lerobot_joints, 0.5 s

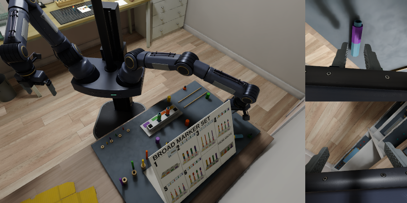R joints -29 8 -15 100 -18 78 18, 390 -199 1078, 0 0 -100, 0 100 0, 110. L joints 55 52 -24 29 -2 89 119, 282 757 904, -26 -2 -97, 7 -100 0, 31. Torso joints 495. Base. Camera 905 366 1726, -62 -4 -78, -9 100 2
{"right_j1.pos": -29.1, "right_j2.pos": 7.7, "right_j3.pos": -15.5, "right_j4.pos": 100.4, "right_j5.pos": -17.9, "right_j6.pos": 77.7, "right_j7.pos": 18.3, "right_grip.pos": 100, "left_j1.pos": 54.5, "left_j2.pos": 52.3, "left_j3.pos": -24.2, "left_j4.pos": 29.4, "left_j5.pos": -1.9, "left_j6.pos": 89.1, "left_j7.pos": 118.6, "left_grip.pos": 29, "t1.pos": 494.8, "forward.pos": 0.0, "left.pos": 0.0, "turn_left.pos": 0.0}

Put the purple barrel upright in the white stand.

{"right_j1.pos": -29.1, "right_j2.pos": 7.6, "right_j3.pos": -15.5, "right_j4.pos": 100.4, "right_j5.pos": -17.9, "right_j6.pos": 77.7, "right_j7.pos": 18.3, "right_grip.pos": 100, "left_j1.pos": 54.6, "left_j2.pos": 53.3, "left_j3.pos": -24.2, "left_j4.pos": 31.7, "left_j5.pos": -1.7, "left_j6.pos": 85.8, "left_j7.pos": 119.0, "left_grip.pos": 29, "t1.pos": 494.8, "forward.pos": 0.1, "left.pos": -0.1, "turn_left.pos": 0.0}
